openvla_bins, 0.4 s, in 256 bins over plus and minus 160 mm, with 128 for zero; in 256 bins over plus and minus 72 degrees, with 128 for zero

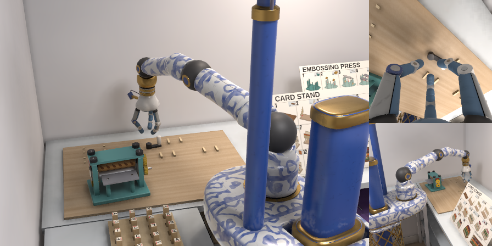R -140 23 1930, -1 90 44, 94 -14 31, 33, tips 0 -25 147, 22 12 147, -21 12 147. Base. Camera 935, -1 -91 -43

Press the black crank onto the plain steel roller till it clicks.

128 135 132 128 129 128 60 128 128 128 128 128 128 128 128 128 128 128 128
